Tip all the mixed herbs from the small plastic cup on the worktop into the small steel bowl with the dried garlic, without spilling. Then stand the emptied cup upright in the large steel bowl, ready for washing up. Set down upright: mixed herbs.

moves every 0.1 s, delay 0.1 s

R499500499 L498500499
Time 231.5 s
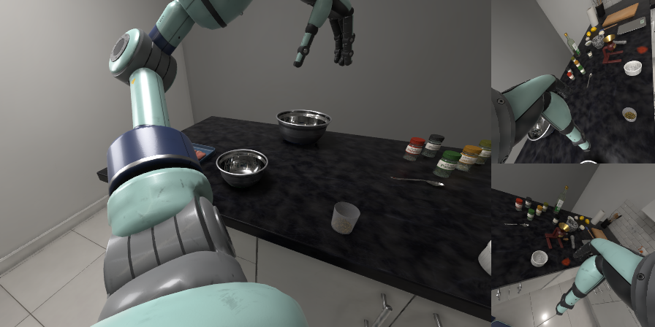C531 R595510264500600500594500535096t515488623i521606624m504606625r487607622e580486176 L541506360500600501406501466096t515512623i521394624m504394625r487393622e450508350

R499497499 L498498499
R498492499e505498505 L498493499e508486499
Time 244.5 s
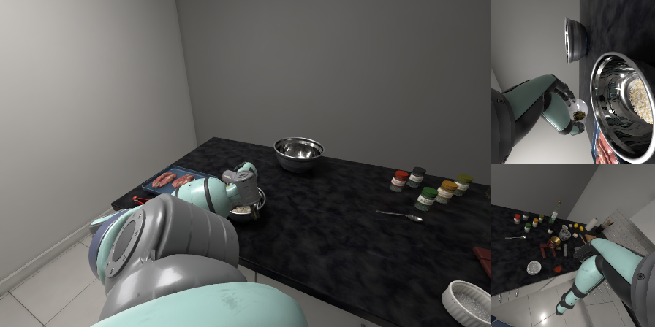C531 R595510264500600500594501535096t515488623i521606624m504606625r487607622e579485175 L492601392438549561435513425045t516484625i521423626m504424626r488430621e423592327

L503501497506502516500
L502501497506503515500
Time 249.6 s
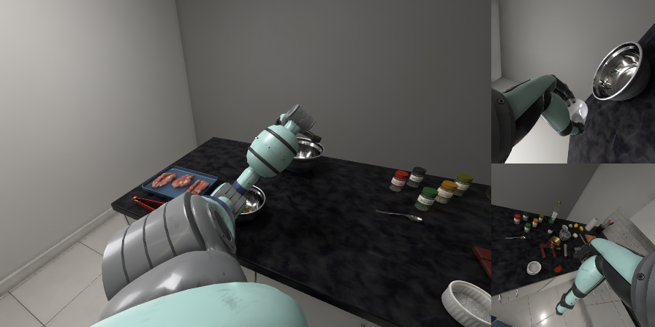C531 R595510264500600500594501535096t515488623i521606624m504606625r487607622e579485175 L533576428466583544472535411045t515484624i521424625m504424625r488430621e483594351

L513498518496496483500
L513499517496496482500
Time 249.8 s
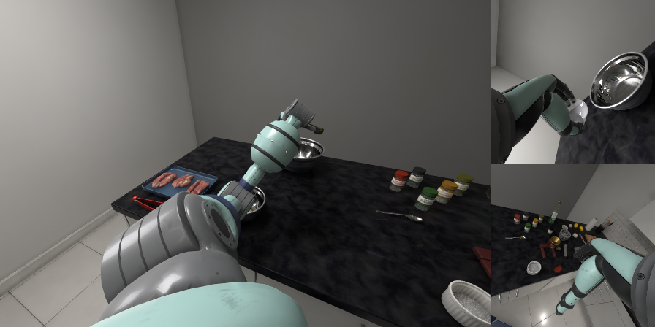C531 R595510264500600500594501535096t515488623i521606624m504606625r487607622e579485175 L538575433478590539482535408045t515484624i521424625m504424625r488430621e491592352

L513501517496496482500
L513502518496496483500
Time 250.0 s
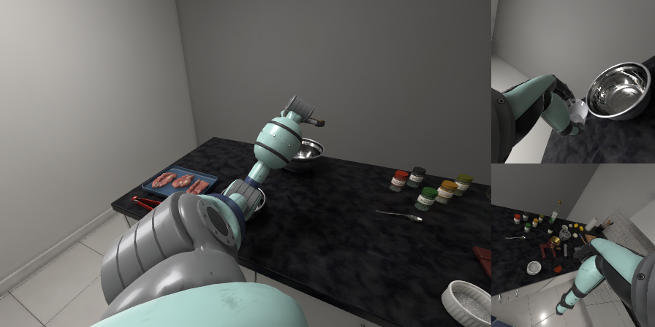C531 R595510264500600500594501535096t515488623i521606624m504606625r487607622e579485175 L541576436486592536488534407045t515484624i521424625m504424625r488430621e494591352

L513503518496496483500
L513503518496496483500
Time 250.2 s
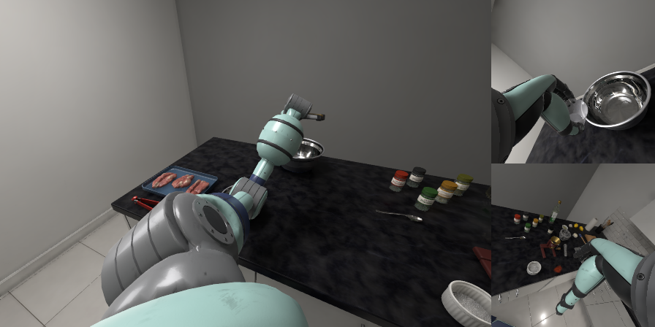C531 R595510264500600500594501535096t515488623i521606624m504606625r487607622e579485175 L546576441500595531497531405045t515484624i521424625m504424625r488430621e500589352

L513505517495496483500
L512506516495495483500
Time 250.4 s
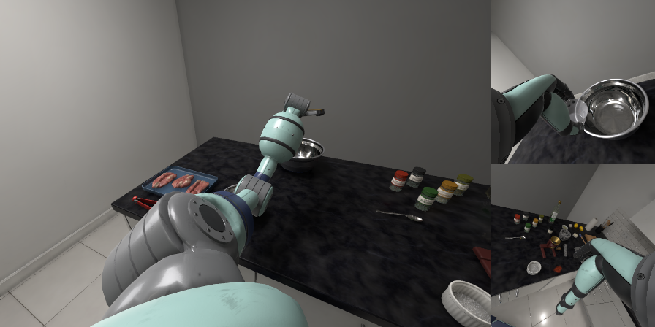C531 R595510264500600500594501535096t515488623i521606624m504606625r487607622e579485175 L549578445512595527503527404045t515484624i521424625m504424625r488430621e504586352

L512508517496495483500
L514511518496496483500
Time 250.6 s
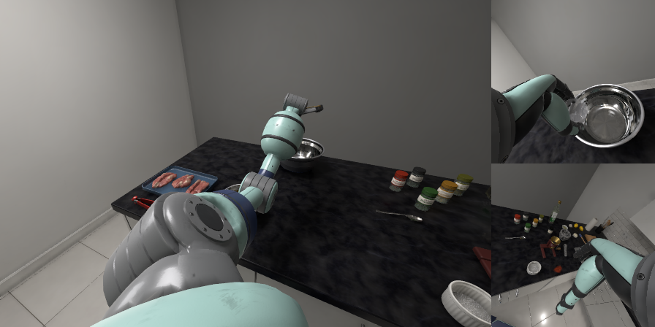C531 R595510264500600500594501535096t515488623i521606624m504606625r487607622e579485175 L552579448520595525509524403045t515484624i521424625m504424625r488430621e505585352

L517516520497496485500
L518520521497497488500
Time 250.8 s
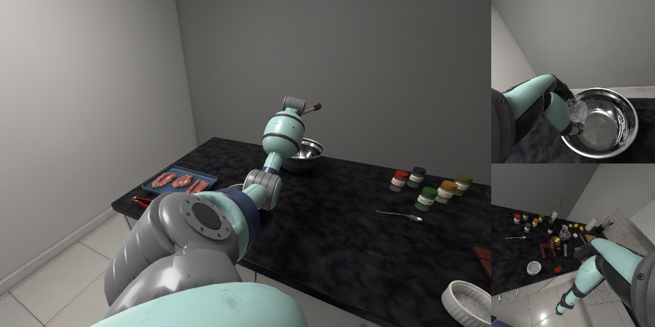C531 R595510264500600500594501535096t515488623i521606624m504606625r487607622e579485175 L557583454533592523516518403045t515484624i521424625m504424625r488430621e510581352

L515523517499498493500
L510523511
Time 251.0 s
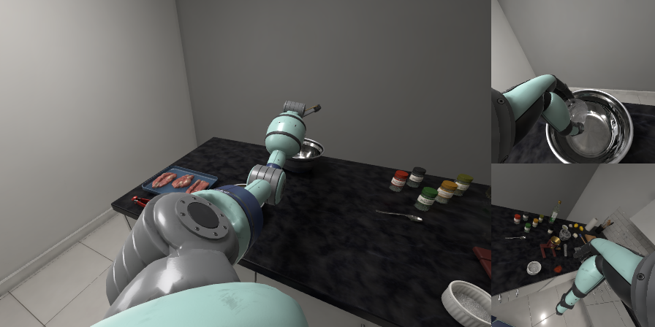C531 R595510264500600500594501535096t515488623i521606624m504606625r487607622e579485175 L561586458538590521517516403045t515484624i521424625m504424625r488430621e511579353

L505520505
L500514502
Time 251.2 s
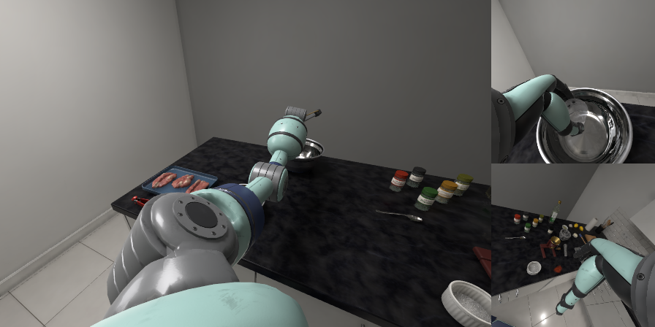C531 R595510264500600500594501535096t515488623i521606624m504606625r487607622e579485175 L564592460538590522518516403045t515484624i521424625m504424625r488430621e512577353

L498508499500500500500
hold
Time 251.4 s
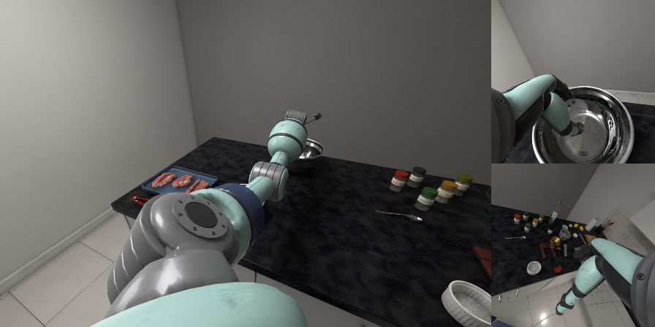C531 R595510264500600500594501535096t515488623i521606624m504606625r487607622e579485175 L564595461538590522518516403045t515484624i521424625m504424625r488430621e512577353

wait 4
L498499497
hold
hold
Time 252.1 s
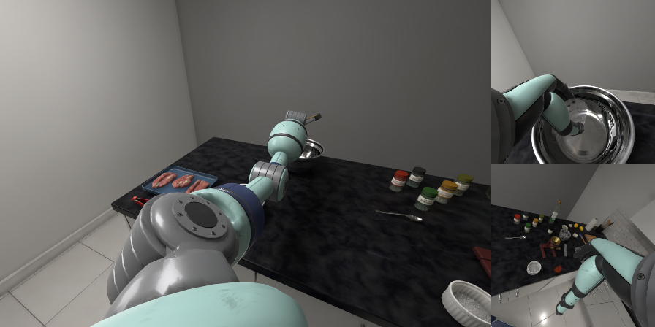C531 R595510264500600500594501535096t515488623i521606624m504606625r487607622e579485175 L564594461538590522518516403045t515484624i521424625m504424625r488430621e512577353

hold
L498505497
L498512497t499489499i500506499
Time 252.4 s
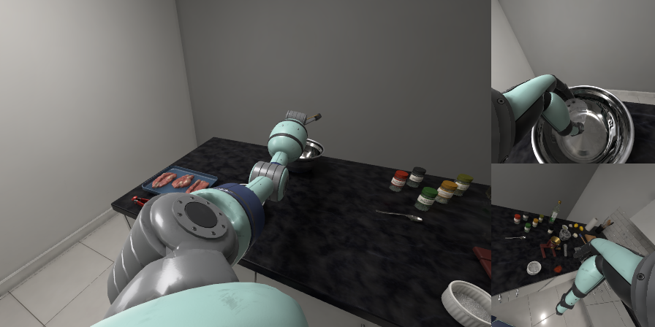C531 R595510264500600500594501535096t515488623i521606624m504606625r487607622e579485175 L564594461538590522518516403045t515484624i521424625m504424625r488430621e512577353

L499520496
L499525496
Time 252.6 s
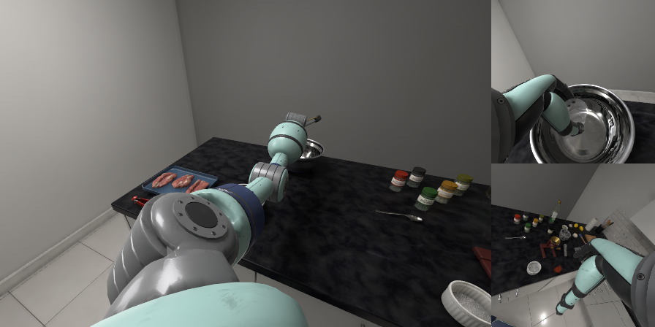C531 R595510264500600500594501535096t515488623i521606624m504606625r487607622e579485175 L564598461538590522518516403045t515485624i521424625m504424625r488430621e512578353

L498530496
L498531496
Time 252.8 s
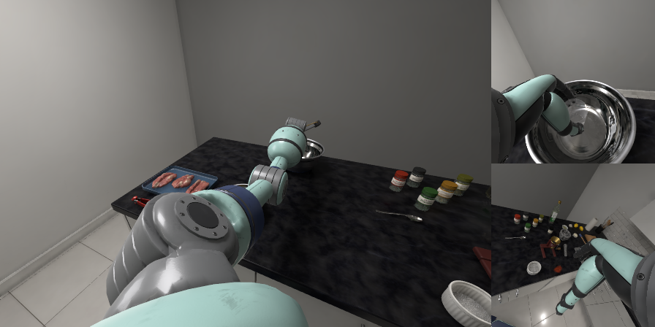C531 R595510264500600500594501535096t515488623i521606624m504606625r487607622e579485175 L565604461538590522518516403045t514485624i521424625m504424625r488430621e512580352

L497528496
L497522496501499499500
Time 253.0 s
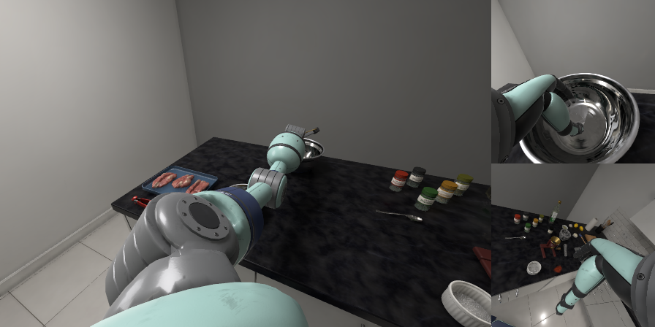C531 R595510264500600500594501535096t515488623i521606624m504606625r487607622e579485175 L565610461538590522518516403045t514485624i521424625m504424625r488430621e511581351

L497514495
L496509495500500500500
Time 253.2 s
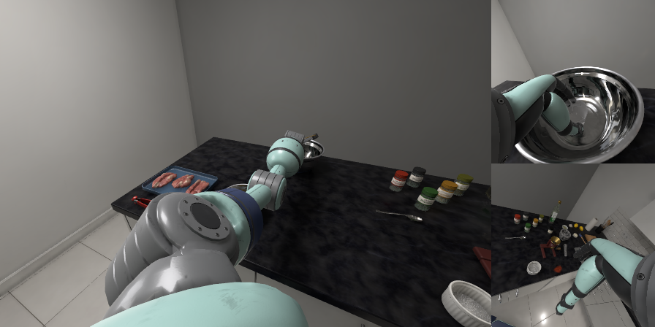C531 R595510264500600500594501535096t515488623i521606624m504606625r487607622e579485175 L565615461539589522518516403045t514485624i521424625m504424625r488430621e511583351

L496505496t501488498
L497503496
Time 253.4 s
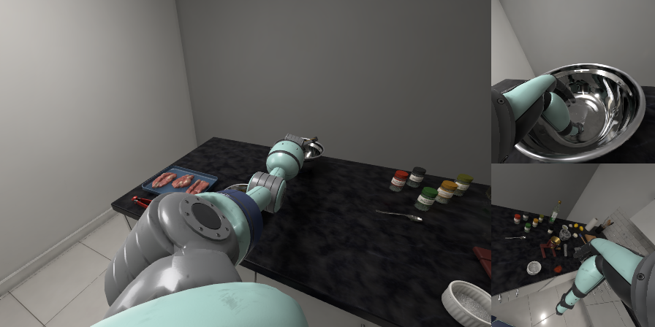C531 R595510264500600500594501535096t515488623i521606624m504606625r487607622e579485175 L565618460539589522518516403045t514485624i521424625m504424625r488430621e511583351

L497502496
hold
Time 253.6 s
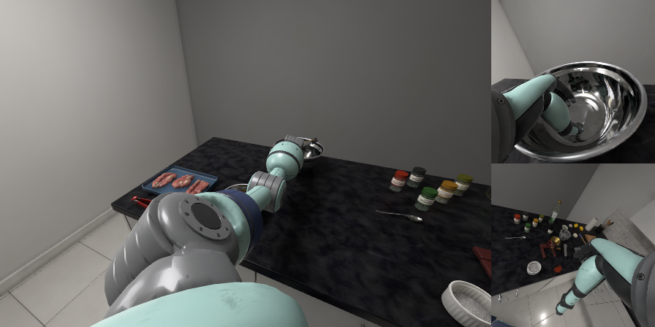C531 R595510264500600500594501535096t515488623i521606624m504606625r487607622e579485175 L565619461539589522518516403045t515484624i521424625m504424625r488430621e511583351

hold
hold
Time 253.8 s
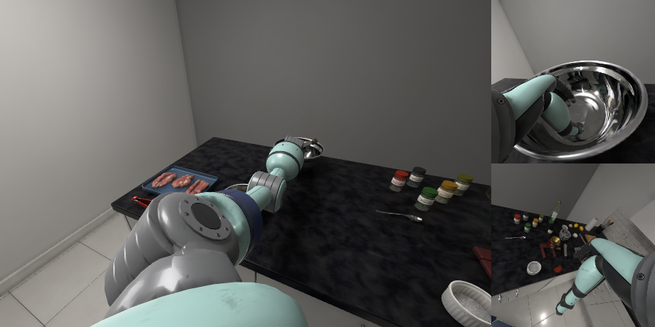C531 R595510264500600500594501535096t515488623i521606624m504606625r487607622e579485175 L565619461539590522518516403045t515484624i521424625m504424625r488430621e511583351

L496500496t501494500i500503500m500502500
L496502496t499500500i500501500m500501500
Lt500501500i500499500m500499500r500499500
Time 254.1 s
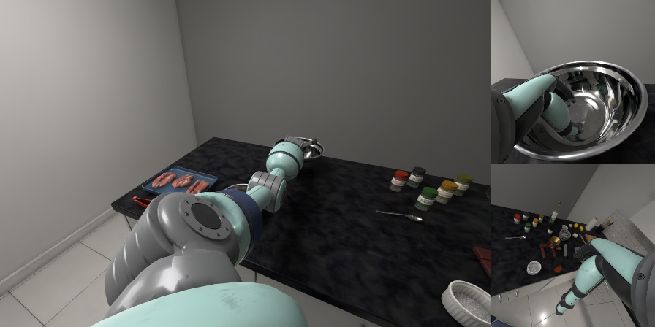C531 R595510264500600500594501535096t515488623i521606624m504606625r487607622e579485175 L565620461539590522518516403046t515485624i521423625m504424625r488430621e511583351

L497500495
Lt500501500i500499500m500499500r500498500
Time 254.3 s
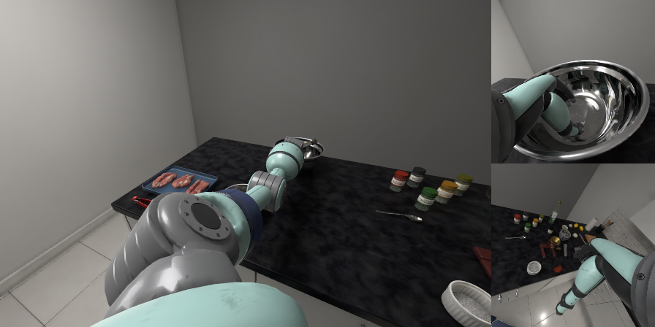C531 R595510264500600500594501535096t515488623i521606624m504606625r487607622e579485175 L565620461539589522518516403048t515486624i521423625m504423625r488429621e511583351

Li500499500m500499500r500498500
Lt500505500i500495500m500495500r500494500
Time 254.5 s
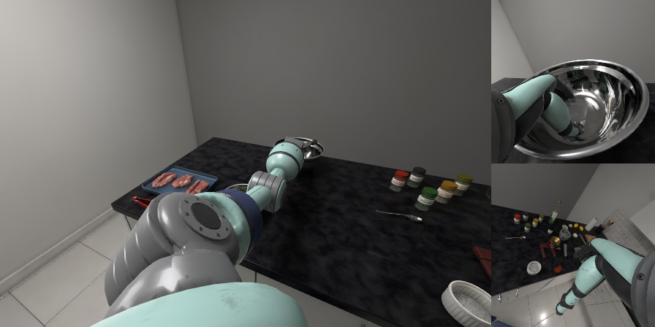C531 R595510264500600500594501535096t515488623i521606624m504606625r487607622e579485175 L565620461539590522518516403049t515487624i521422625m504423625r488428622e511583351

Lt500507500i500492500m500491500r500488500
L496493495t500509500i500490500m500489500r500485500
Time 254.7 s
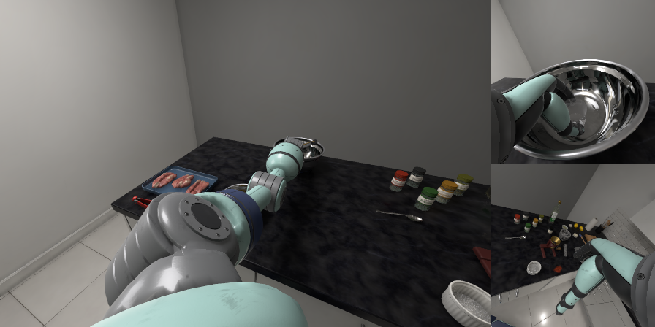C531 R595510264499600500594501535096t515488623i521606624m504606625r487607622e579485175 L565620461539590522518516403054t515489624i521419625m504420625r488425622e511583351

L496488495t500508500i500490500m500490500r500485500
L496483495
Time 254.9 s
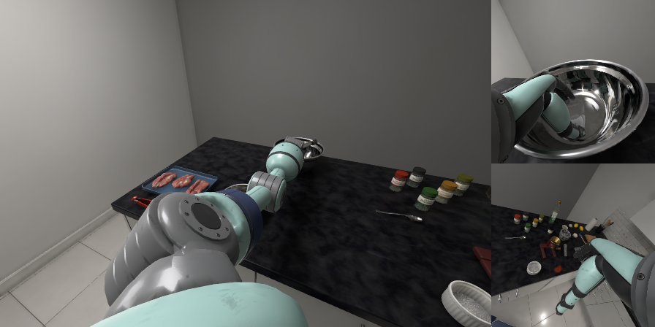C531 R595510264500600500594501535096t515488623i521606624m504606625r487607622e579485175 L565619461539589522518516403067t515495624i521413625m504412625r488414622e511584351

L496478495i500497500
L496472494
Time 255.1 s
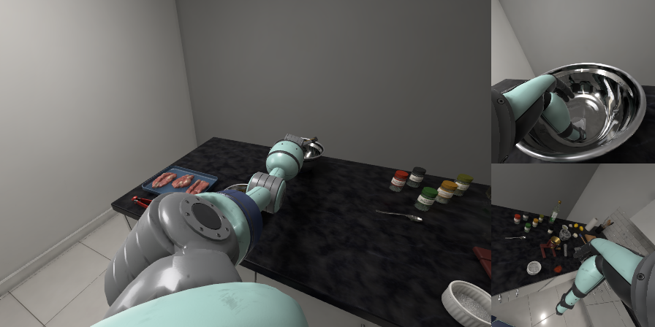C531 R595510264500600500594501535096t515488623i521606624m504606625r487607622e579485175 L565615460539589522518516403074t515498624i521408625m504408625r488408622e511584350

L495466493
L495460490
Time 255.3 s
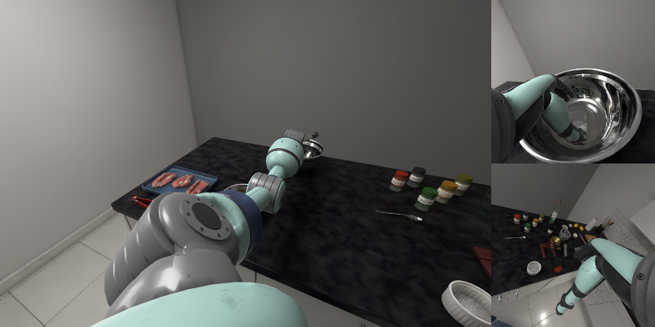C531 R595510264500600500594501535096t515488623i521606624m504606625r487607622e579485175 L564609459539589522518516403075t515498624i521408625m504408625r488407622e510584350

L496457488
L496457484
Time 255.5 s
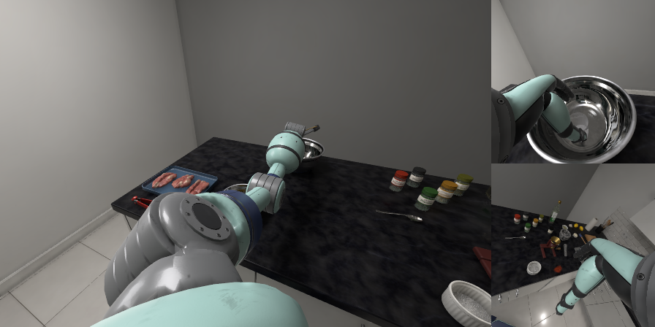C531 R595510264499600500594501535096t515488623i521606624m504606625r487607622e579485175 L564602458539589523518517403075t515499624i521408625m504408625r488407622e510584350

L495458481
L494464479
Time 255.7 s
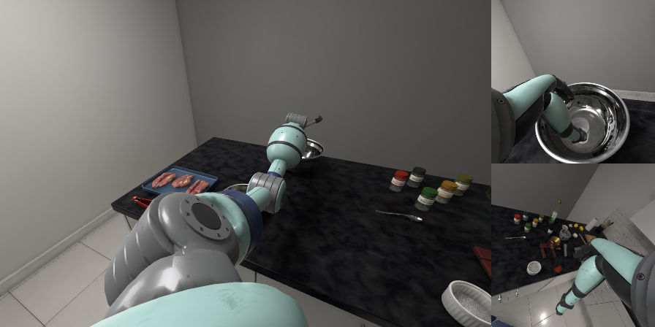C531 R595510264500600500594501535096t515488623i521606624m504606625r487607622e579485175 L563593455539589523518517403075t515499624i521408625m504408625r488407622e511584350

L494471478
L495479479e503500498
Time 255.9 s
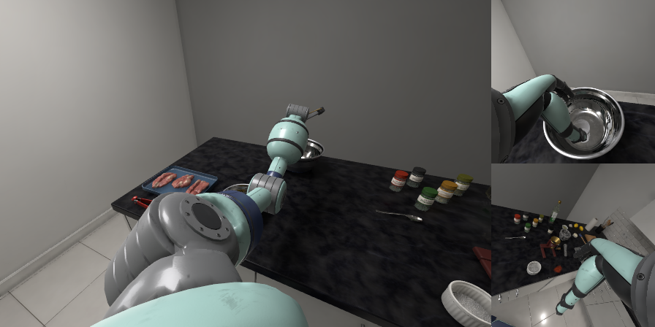C531 R595510264499600500594501535096t515488623i521606624m504606625r487607622e579485175 L562583449539589523519517403075t515499624i521408625m504408625r488407622e511585350

L495485482
L495490486
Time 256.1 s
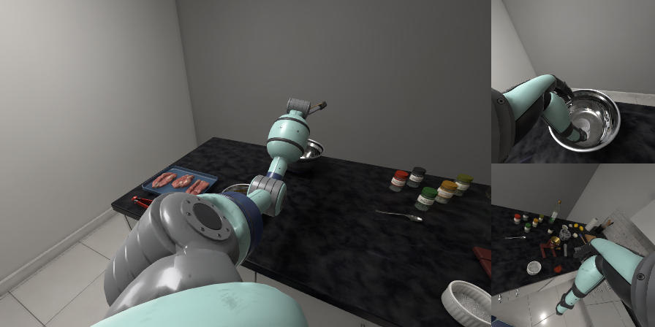C531 R595510264499600500594501535096t515488623i521606624m504606625r487607622e579485175 L561579445539589523519517403075t515499624i521408625m504408625r488407622e510586349

L496494488
hold
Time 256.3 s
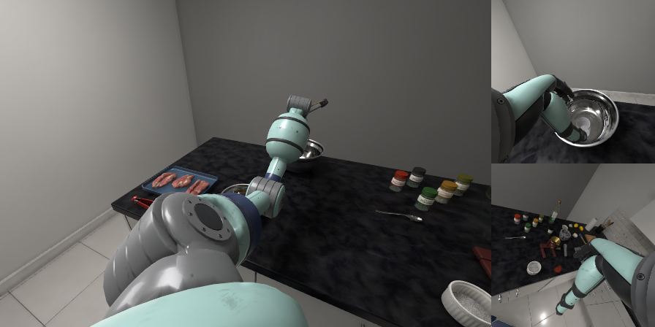C531 R595510264500600500594501535096t515488623i521606624m504606625r487607622e579485175 L560577442539589523519517403075t515499624i521408625m504408625r488407622e510588349

hold
hold
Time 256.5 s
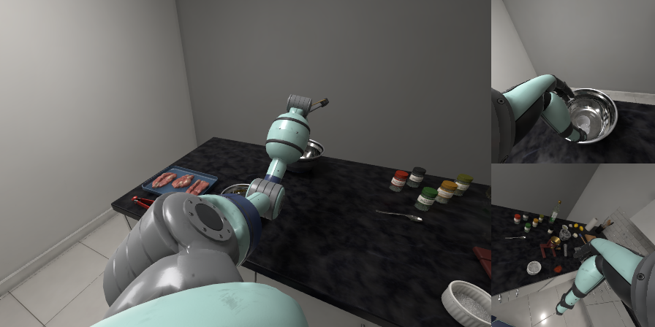C531 R595510264500600500594501535096t515488623i521606624m504606625r487607622e579485175 L560577441539589523518517403075t515499624i521408625m504408625r488407622e510588349

L498499499
hold
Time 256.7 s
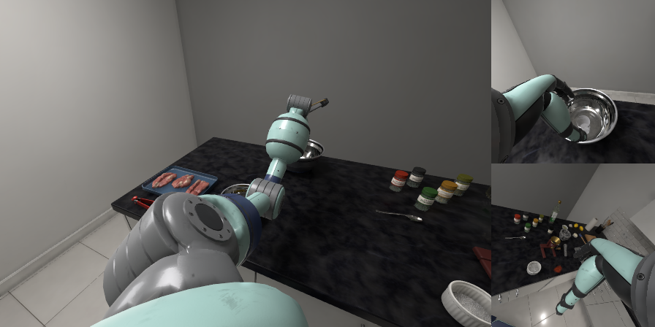C531 R595510264499600500594501535096t515488623i521606624m504606625r487607622e579485175 L560577441539589522518516403075t515499624i521408625m504408625r488407622e510588349

hold
hold
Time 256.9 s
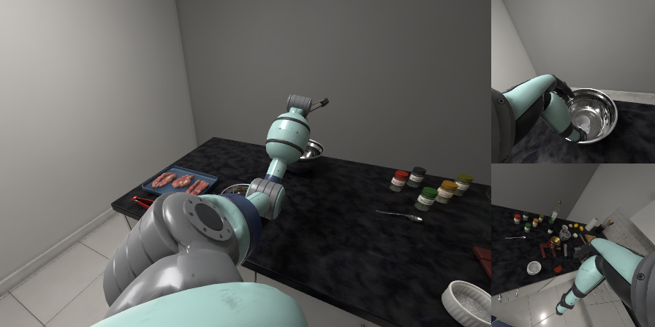C531 R595510264500600500594501535096t515488623i521606624m504606625r487607622e579485175 L560576441539589522518516403075t515499624i521408625m504408625r488407622e510588349

hold
hold
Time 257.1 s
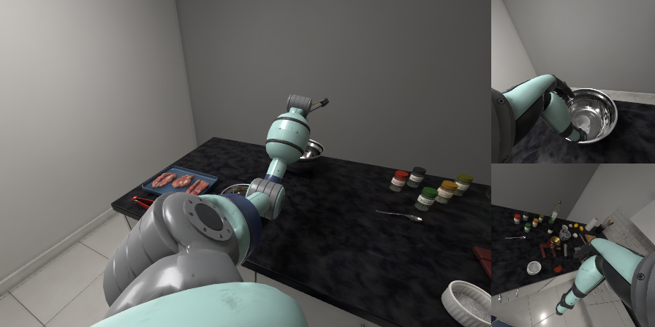C531 R595510264500600500594501535096t515488623i521606624m504606625r487607622e579485175 L560576441539589522518516403075t515499624i521408625m504408625r488407622e510588349

hold
hold
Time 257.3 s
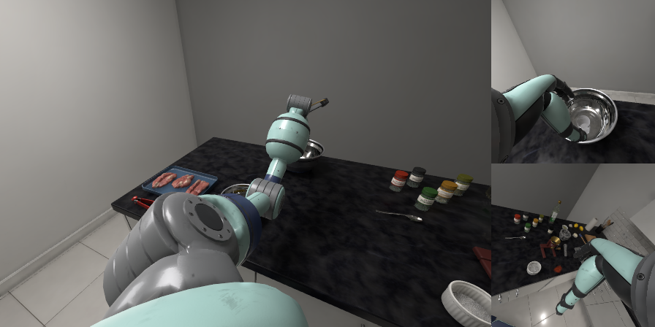C531 R595510264500600500594501535096t515488623i521606624m504606625r487607622e579485175 L560576441539589522518516403075t515499624i521408625m504408625r488407622e510588349

done
